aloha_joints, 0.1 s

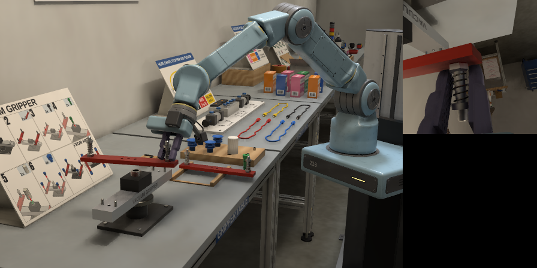R joints -7 50 -11 72 37 40 -72, 788 75 158, 51 30 -81, -50 87 1, 18. Torso joints 505. Base. Camera 1389 1082 511, -55 -80 -25, -83 56 1
[-0.131, 0.869, -0.197, 1.253, 0.649, 0.698, -1.255, 0.25, 0.505, 0.000, 0.000, 0.000]

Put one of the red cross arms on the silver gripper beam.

[-0.225, 0.999, -0.306, 1.040, 0.621, 0.736, -1.096, 0.01, 0.506, 0.000, 0.000, 0.000]
